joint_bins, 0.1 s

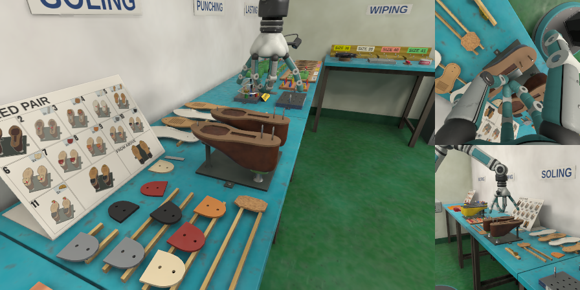R joints 39 31 93 0 56 -126, 504 -362 1024, 0 -1 -100, 6 100 0, 4, tips 0 -11 145, 93 -30 143, 7 7 146, -6 7 146, -97 -31 141. Torso joints 719. Base. Camera 356 332 1209, 36 -80 -48, -92 -40 -1

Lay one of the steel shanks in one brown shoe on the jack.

127 130 129 129 124 127 0 128 128 128 128 128 128 128 128 128 128 128 128 128 128 128 128 128 128 128
